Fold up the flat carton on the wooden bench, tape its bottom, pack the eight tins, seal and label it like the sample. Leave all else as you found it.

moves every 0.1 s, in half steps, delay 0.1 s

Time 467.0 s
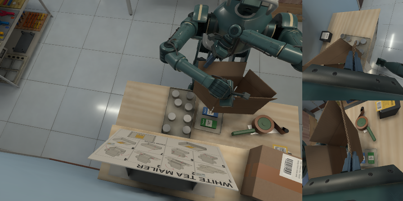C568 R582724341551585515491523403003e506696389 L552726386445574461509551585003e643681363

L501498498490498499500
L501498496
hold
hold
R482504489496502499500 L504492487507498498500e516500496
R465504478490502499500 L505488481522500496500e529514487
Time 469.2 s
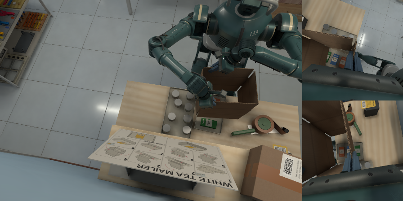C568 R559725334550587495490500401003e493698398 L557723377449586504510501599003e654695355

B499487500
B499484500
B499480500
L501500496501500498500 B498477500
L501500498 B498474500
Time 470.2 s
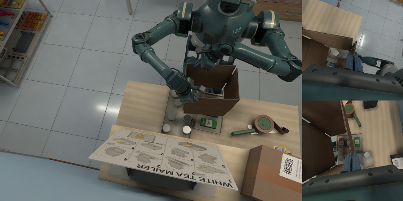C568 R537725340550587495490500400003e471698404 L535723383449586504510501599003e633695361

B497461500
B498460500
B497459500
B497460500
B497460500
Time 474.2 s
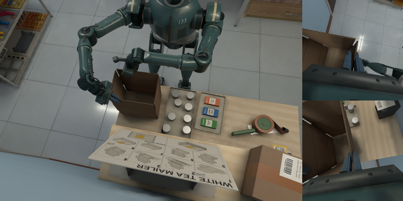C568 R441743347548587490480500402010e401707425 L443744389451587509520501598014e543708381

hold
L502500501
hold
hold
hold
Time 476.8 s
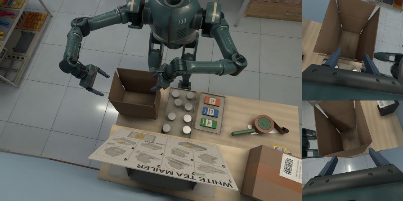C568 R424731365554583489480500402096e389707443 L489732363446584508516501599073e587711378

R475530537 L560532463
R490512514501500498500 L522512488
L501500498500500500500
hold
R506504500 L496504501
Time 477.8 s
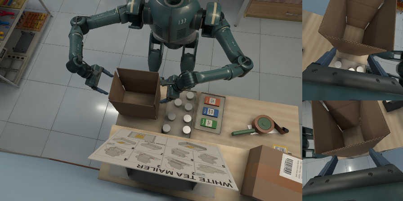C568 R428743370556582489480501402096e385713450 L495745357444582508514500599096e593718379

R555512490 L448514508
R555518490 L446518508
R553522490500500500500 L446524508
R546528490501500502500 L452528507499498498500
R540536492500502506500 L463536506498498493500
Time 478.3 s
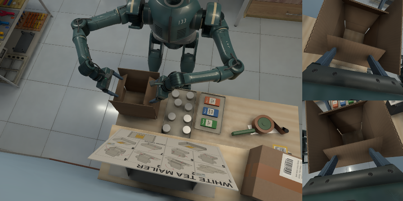C568 R441747368556582489480500402096e387712446 L482749359444583508515500599096e583719377

R526548495503502511500 L474548503497498487500
R518558497505500518500 L483558501497498482500
R502564499507500527500 L499564498495496474500
R491564502507500535492 L509564496495498465492
R478558504510500538500 L522558494497500460500
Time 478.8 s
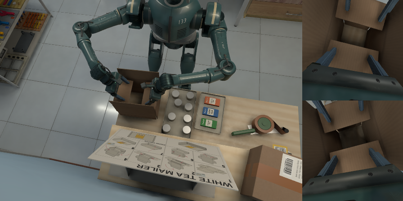C568 R446759367544589491479500402096e389713440 L477760360456590505514501599096e573719376

R467552505511500541492e515486477 L533552493497498460500
R454542508510500538492e514484479 L544542490494498461492
R450532509509500536492 L551532489496498463500
R460520508506502524492 L540518492497498474492
R481506503503502511492 L519508497
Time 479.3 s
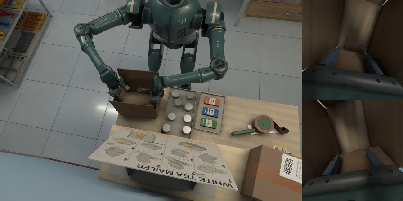C568 R438770369512599498480500402076e393710435 L486772359488599501514501599080e565716376

R492498500500502500492 L509500498501498498492
R500488500500504492492 L499490498502498507500
R516470496496504478492 L483472501505498520492
R531452494493504467492 L467454507505498533500
R535436493492502462494 L467438507506498539494
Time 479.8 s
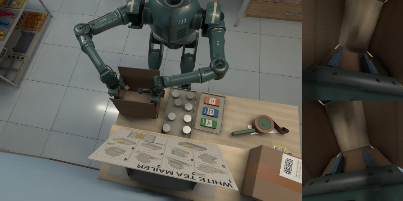C568 R438769369515599497481500402056e392710436 L485770359485599502515500599056e566716376

R529424494492502460492 L471426508505500541500
R521412491492500460500 L479412509506500539492
R515402490492500462492 L484400514506500539500
R514394479492500462500e501484502 L485392523506500537492
R516394467493500465492 L484394533507500535500
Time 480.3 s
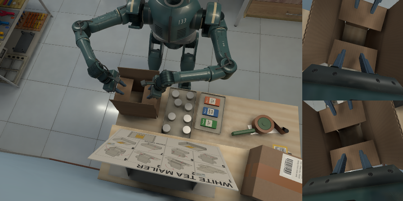C568 R445748367547588491480500402036e389710441 L479750361453588506514501599042e576715376

R518408451494500471500 L480410548505500528492
R522430438495500480492 L478432564502500521500
R528462416497500489500 L474464586501502511492
R530488400499500496492 L474490601e487476501
R531506397 L473506605502500501492
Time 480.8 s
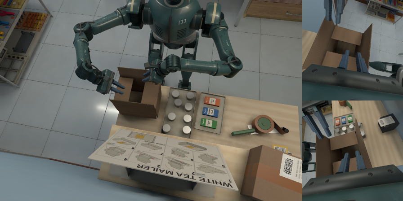C568 R450728353565575487480500402020e396706431 L473729375435575508514501599019e580712376

R527516404500500500495 L474516594
R519546439 L481546559502500501496
R511574474498502499497 L491572524
R502560494 L497558503500500500497
R499526498
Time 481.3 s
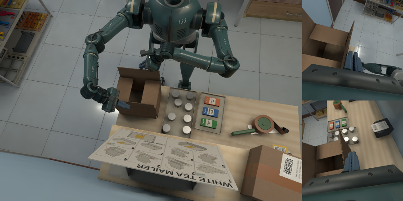C568 R456736334566574487480501402000e411709415 L468737394434575509514500599004e576712376

R500502500
hold
hold
L500500500
R506498514 L494498492
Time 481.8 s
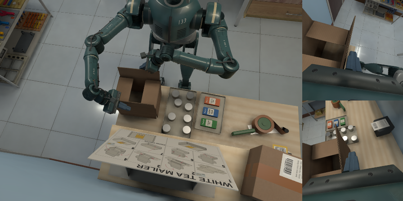C568 R456739334566574486480500402000e410711416 L468740394434575509514500599000e576714376

R516500538500498500500 L484496475500498500500
R522502556499496502500 L475496462
R522504562 L475498456500498500500
R520510562502498501500 L481504449500498500500
R514518560e460506545 L487514442
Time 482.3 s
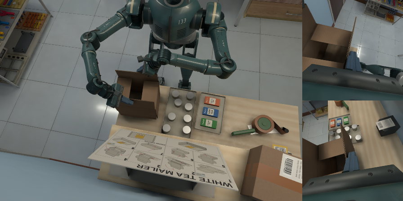C568 R459739343565575487481500402000e403711422 L464740387434575508513500599000e573714376

R511530557e466508540 L490528441
R510542553e471512536 L493540444
R508554544 L495550453
R505562533 L498558464
R503560519 L498556477
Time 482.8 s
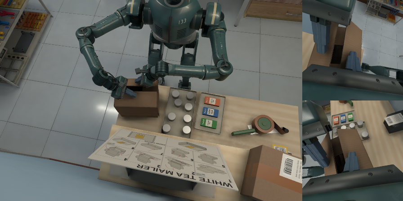C568 R462747356566574486481499402000e394714432 L461748375434575509513499599000e571720376

R501546511 L498546485
R501528504 L498528491
hold
R499494498 L500488500
R499454489 L502448509
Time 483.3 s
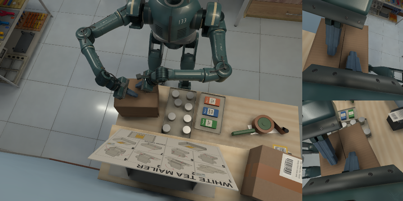C568 R462754358566574486481499402000e393717434 L461755373434574508513500599000e571724376

R498412479 L503408519
R496394476 L503394528
R497414481 L502416523
R499456489 L501458513
hold
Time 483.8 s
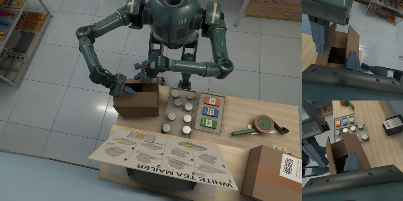C568 R462735354566574488481501402000e397710429 L462735377434575508512500599000e570714376

hold
hold
hold
L552502479499498487540
L606504457501496475540e563476505
R500500500 L634502444500494471540
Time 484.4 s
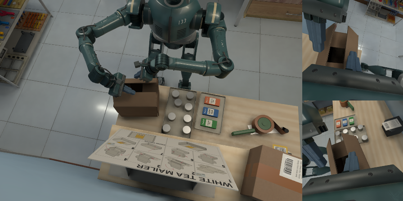C568 R462734354566574488481501402000e397709429 L465735376437577507512500599001e572712376

L633504448500494471540
L631508449500494469535
L631508447500494469500
L634510446500496471500
L634512446500496471500
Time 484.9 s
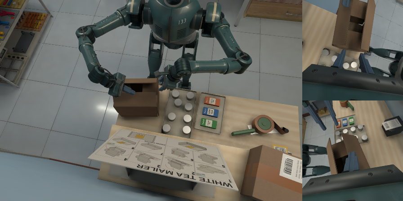C568 R462734354566574488481501402000e397709429 L499736363458591505506498600046e591708379

L631516447500494471500
L629518447500494471500
L629522447501494473500
L629524447501496473500e542494522
L629530447499496473500
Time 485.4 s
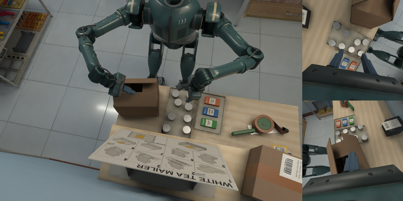C568 R462734354566574488481501402000e397709429 L533740349481598504501496600054e604707384

L627532448499496473500
L626538450499494473500
L624542450499494473500
L624546452499496473500
L620552451499496473500
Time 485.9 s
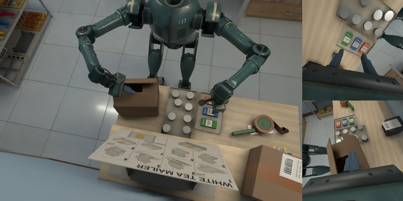C568 R462734354566574488481501402000e397709429 L566749336505600504495496600054e612709389

L617556452499496475500
L615562453499496475500
L613566453499494475500
L609572454499494475500
L604576454497496474500
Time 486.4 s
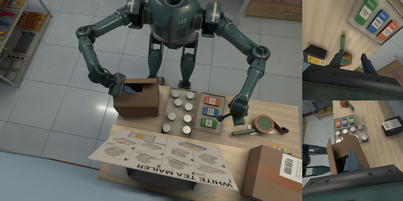C568 R462734354566574488481501402000e397709429 L597764325527596505491497600054e614713389

L602582456496498476500
L599586457498496477500
L590582461498496479500
L553552473498498485500
L518520486
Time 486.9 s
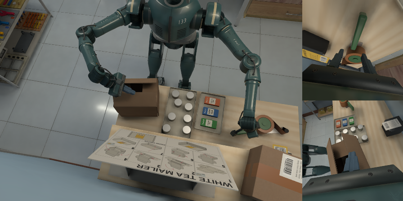C568 R462734354566574488481501402000e397709429 L623784315546588507487499599054e606723384

hold
hold
hold
hold
hold
L499502498
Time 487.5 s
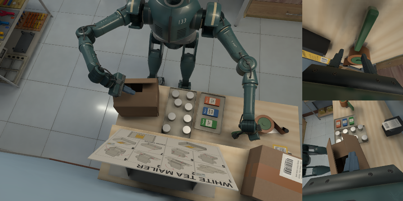C568 R462734354566574488481501402000e397709429 L626787313549587507487500599054e603724383

hold
hold
hold
L504526514500498492500
L509550526502498484500
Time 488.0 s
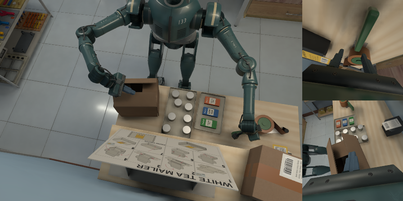C568 R462734354566574488481501402000e397709429 L626787313549587506487500599054e603725383

L511560522502498484500
L507550506501498490486
L500540500
L498530499501500498500
L500516500
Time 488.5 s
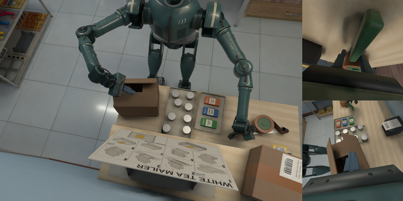C568 R462734354566574488481501402000e397709429 L627800316557582508485501599040e601731383

hold
hold
L500500500500500500460
hold
hold
hold
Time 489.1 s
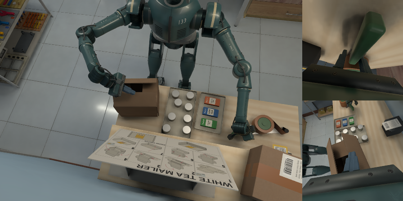C568 R462734354566574488481501402000e397709429 L627802316557581508485500599031e600732383

hold
hold
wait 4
L502502499
hold
hold
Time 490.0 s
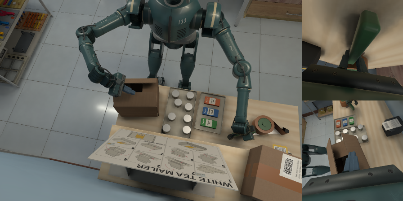C568 R462734354566574488481501402000e397709429 L627801317558581509485500599022e600732383

L502492501
L502478501
L502460501
L499446502
L499436502
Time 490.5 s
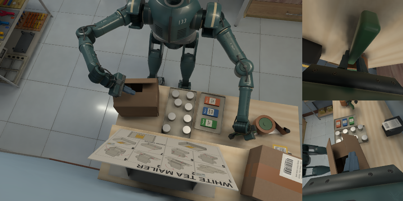C568 R462734354566574488481501402000e397709429 L627798316557582508485501599022e603730384

L499436502
L499458502
L500482500
hold
hold
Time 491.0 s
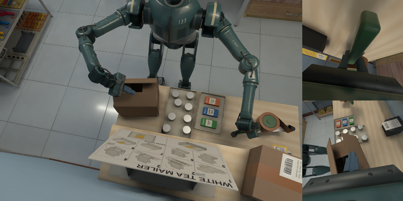C568 R462734354566574488481501402000e397709429 L627787317557582508485501599022e606724385

L498498501501500496500
hold
R523490492502510507500
R564472479507530519500e534446474
R577466476507534521500 L502496501
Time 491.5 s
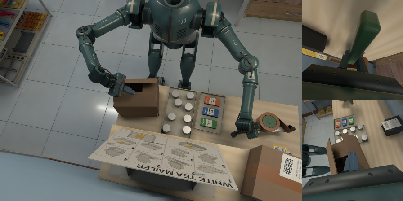C568 R463734353564575487479501402000e398708428 L627787316557582508485501599022e606724384

R546480486503520513500
R507496496
R496500501500502500500
hold
hold
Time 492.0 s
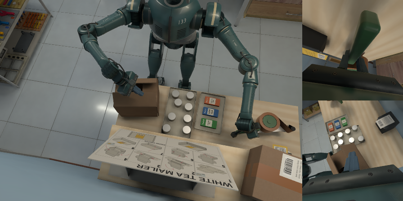C568 R473729350554582480464501407000e404700424 L627787316557582508485501599022e606724384

B500499500
B500496501
B499492503
B499487505
B499482507
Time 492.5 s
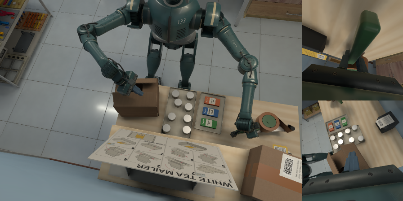C568 R472729350554582480464501407000e402700424 L626787317557582508485501599022e605724385

B499478508
B498475509
B497471511
B497468512
B498465513
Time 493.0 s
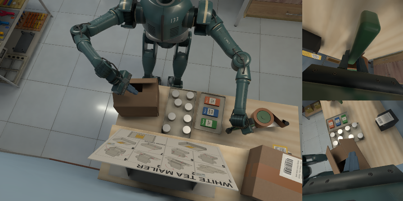C568 R465729352555582482467501406000e393700424 L620787324557582510482501598022e596724391

R498500499 B498463513
B497462514
B497461514
B497460515
B498460515
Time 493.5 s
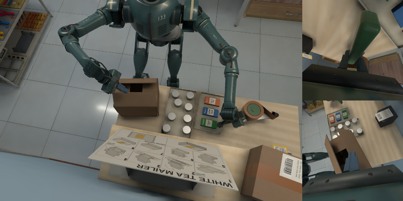C568 R452729355555582484471501404000e377700423 L609787334556582513477501597022e582724400

B497461514
B497462514
B497464513
B498466513
B498469511
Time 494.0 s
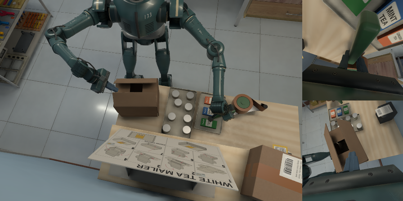C568 R439729357556582487476501403000e361700421 L596787344556582516472501596022e566724409

B498471511
B498475509
B498479508
B499483506
B499487505
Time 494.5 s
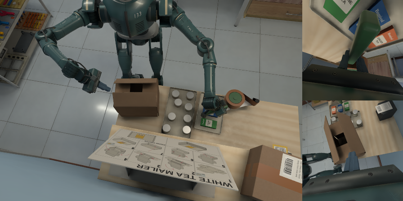C568 R430729358557582489480501402000e349700419 L587787351555582518469501595022e555724414

B500492503
B500496501
hold
hold
hold
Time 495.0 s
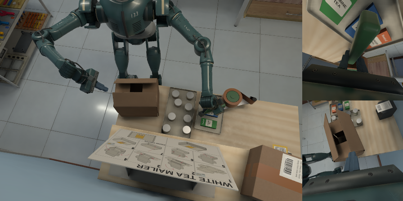C568 R427729358557582490481501402000e346700418 L585787352555582518468501595022e552724415

Re501508496
Re500524494
Re501538490
Re506542485
Re508544486
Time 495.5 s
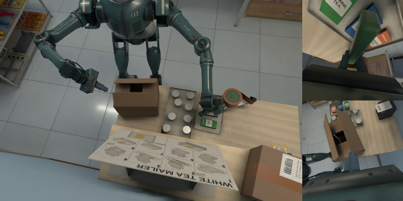C568 R427729358557582490481501402000e346704417 L585787352555582518468501595022e552724415

R498502499e508544488
Re510542488
Re511532489
R499500502
hold
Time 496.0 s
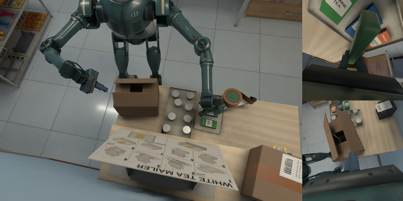C568 R427729358557582490481501402000e348714414 L585787352555582518468501595022e552724415

hold
hold
L465458478490496497500
L430420453478492498500
L407396441471490498500
L409400445473490501500
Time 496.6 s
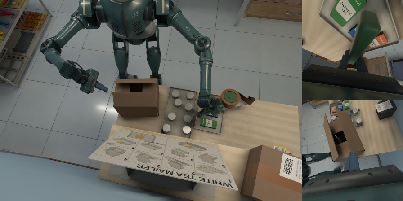C568 R427729358557582490481501402000e348715414 L578779348555583513465508593022e551720414

L411400448473490501500
L410398450473490501500
L407398455472490503500
R502500501 L407398460474490503500
R512500503498504499500 L406400463474490505500
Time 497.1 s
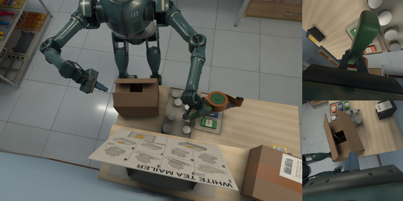C568 R427729358557582490481501402000e348715414 L555754334552585497456530584022e542709409

R528502504497508497540 L404400465472490505500
R570508509494520490540 L401402468471490506500
R613512513492532483540 L400400472473488507500
R636514517491540481540 L398402478473488509500
R636512517489540478540 L395404481470488510500
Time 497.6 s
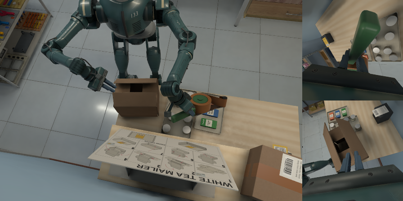C568 R441731359560577479468499405017e351716412 L530729325547586480445546569022e527698405

R634510519489540480540 L392406486470490512500
R620508515491536481540 L389408490471490513500
R578504511493522488540 L387412497471488515500
R528500504495508495540 L383418502470488517500
R500498500499502498534 L379422508469488520500
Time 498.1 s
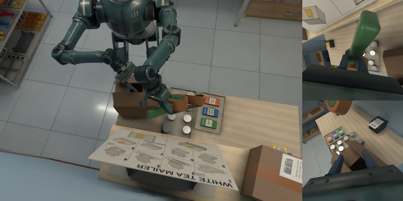C568 R471733364561565456442500419062e366716405 L501706321539584462432554549022e507687406

L375426515471488523500
L375436523470488525500
L373444531472488525500
L373454539472488527500
L371464547472488532500
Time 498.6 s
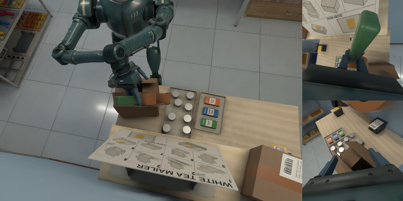C568 R472733364562564455441500419096e366716405 L469688325527578444416548526022e492680411

L374476556474490534500
L376486563475490537500
L380498572477490537500
L385508578481492538500e492512498
L389518583483494539500e491516495
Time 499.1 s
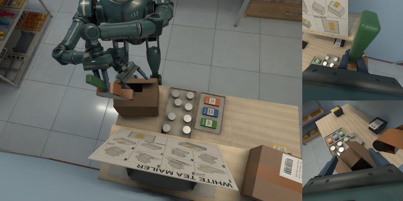C568 R471733364562564455441500419096e366716405 L436682339510568428403523508022e489677413

L395524587485494539500
L399532592487494540500
L408534591489496539500
L442522559493498525500
L479506521
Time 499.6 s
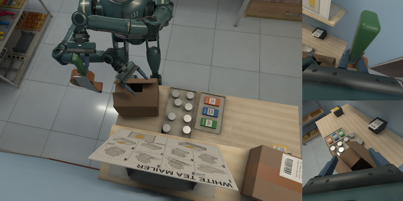C568 R471733364562564455441500419096e366716405 L409689362491557419401488502022e485681412

L502500501
hold
L502498501499500502500
hold
L500496500499500504500
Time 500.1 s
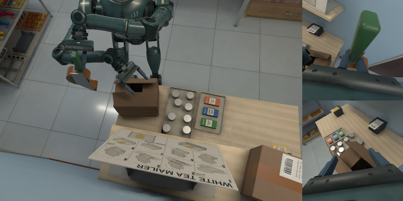C568 R471733364562564455441500419096e366716405 L406690365489556418401484502022e484681412

hold
L500498500
R502506501 L504502499
R505532504498506499500 L516520494499498502500
R509560507498514499514 L527540491
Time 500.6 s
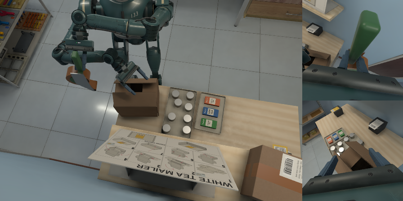C568 R471733364562564455441500419096e366716405 L407690364488556418402483502022e484682412

R507564504497524497500 L527546491500498500500
R502550501495532496500 L522540496501498498500
R499542502495538496500 L514532502
R500542500497540497500 L512530501501500498500
R501540498497538497500 L511528499
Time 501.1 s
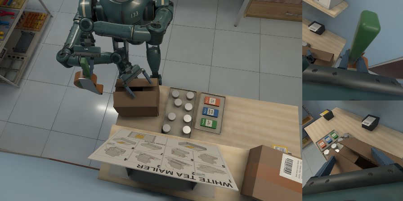C568 R473746365552560440425499434109e369723404 L412700363490556418401483501022e490686408

R499540498496538499500 L509528498499500498500
R499538498496538499500 L511528499
R498538499496536499500 L513530499
R498530499500526500500 L517536499
R498522501502514501500 L521540500
